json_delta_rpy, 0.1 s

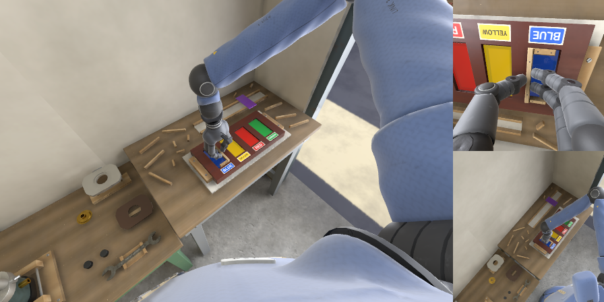R 630 -107 66, 5 -10 -99, -44 89 -11, 5, tips 0 -14 176, 15 13 178, -15 13 178. Base. Head -13 53. Camera 130 -21 744, 58 -13 -80, -23 -97 0

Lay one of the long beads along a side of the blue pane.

{"arm": {"grip": 0.00, "thumb": {"thumb_x": 0.0, "thumb_y": -4.5, "thumb_z": 1.5}, "index": {"index_x": 0.0, "index_y": 3.0, "index_z": 1.0}, "middle": {"middle_x": 0.0, "middle_y": 3.5, "middle_z": 1.0}}}
